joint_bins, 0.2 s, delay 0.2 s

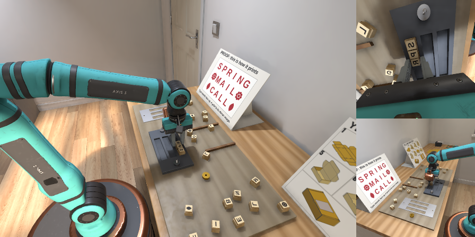R joints -13 -16 125 0 72 -91, 463 94 868, 0 0 -100, -97 -24 0, 26. Camera 424 -503 1419, 6 81 -58, 100 -9 -2

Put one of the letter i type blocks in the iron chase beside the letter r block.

122 130 121 128 133 142 67
